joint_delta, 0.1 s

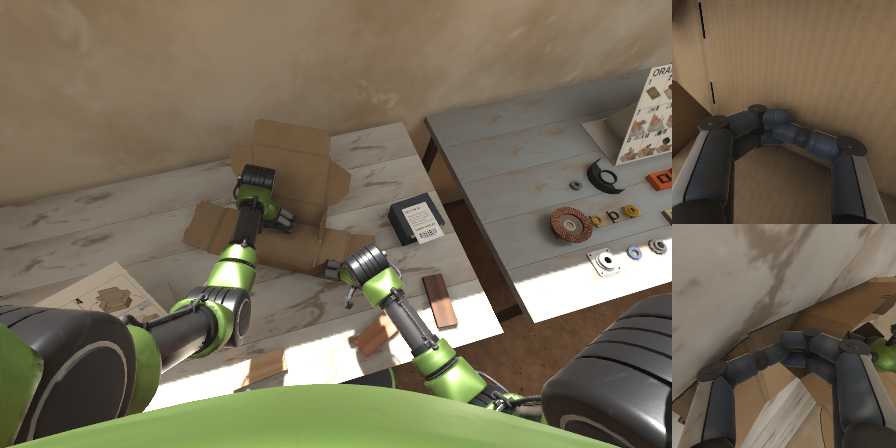R joints -34 -14 104 -6 -86 -40, 368 18 36, 27 58 -77, 13 77 63, 0, tips 0 -4 129, 12 4 131, -12 4 131. L joints -3 13 71 -13 -86 -98, 514 162 0, -14 -44 -89, 15 87 -46, 0, tips 0 -2 124, 12 -3 128, -12 -4 127. Torso joints 737. Base. Camera 91 -1 902, 44 1 -90, 2 -100 0

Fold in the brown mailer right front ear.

R538570435556483426500t500499500i500499499m500500500 L503505481501507500500t500495497i500509496m500510497 B500500500
